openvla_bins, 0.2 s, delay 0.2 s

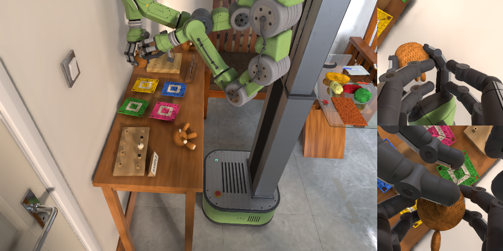R -225 -297 1236, 5 90 43, -71 34 -62, 43, tips 20 -28 145, 18 30 145, -18 32 145, -18 -29 145. L -199 -319 1160, -87 24 43, -44 1 -90, 15, tips 18 15 146, 18 -15 147, -18 -16 146, -18 16 147. Base. Camera 1643, 2 -72 -70

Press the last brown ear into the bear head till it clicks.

128 128 128 128 128 128 57 128 128 128 128 128 128 128 128 128 128 128 128 128 128 128 128 126 129 30 128 128 128 128 128 128 128 128 128 128 128 128 128 128 128
